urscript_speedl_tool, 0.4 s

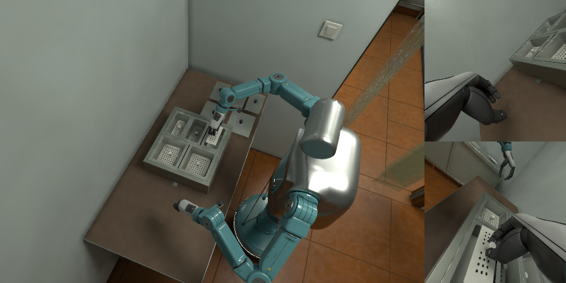R 105 1249 811, 0 100 0, -58 0 -81, 10, tips 15 33 124, 21 59 126, 4 56 125. L -39 1218 363, -18 98 10, 86 20 -47, 28, tips 15 -25 125, 22 -69 125, 4 -69 126. Base. Camera 1426, 6 86 51, 100 -7 0

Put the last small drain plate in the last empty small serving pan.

speedl(in_tool([-0.001, -0.001, 0.102, -0.01, 0.15, 0.06]), a=5) # right
rq_move(255) # right
set_thumb([0.000, 0.000, 0.000]) # right
set_index([0.000, 0.000, 0.000]) # right
set_middle([0.000, 0.000, 0.000]) # right
speedl(in_tool([0.000, 0.000, 0.000, 0.00, 0.00, 0.00]), a=5) # left
rq_move(179) # left
set_thumb([0.000, 0.000, 0.000]) # left
set_index([0.000, 0.000, 0.000]) # left
set_middle([0.000, 0.000, 0.000]) # left
set_base([0.000, 0.000, 0.000])
